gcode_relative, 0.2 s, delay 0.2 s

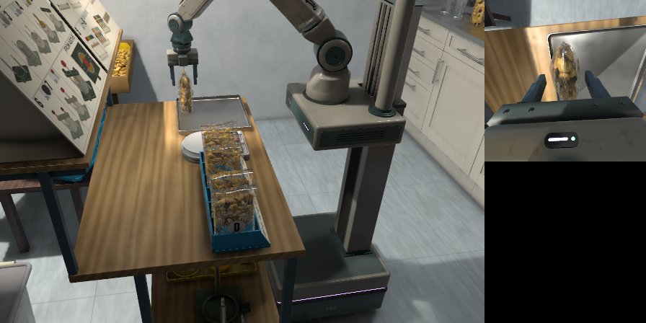R 542 -233 118, -1 0 -100, -100 1 1, 70. Base. Camera 601 1286 747, -16 -82 -55, -98 18 1

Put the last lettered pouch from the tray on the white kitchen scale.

G91 G1 X0.0 Y-0.1 Z0.0 A0.3 B0.0 C0.0 S38.8
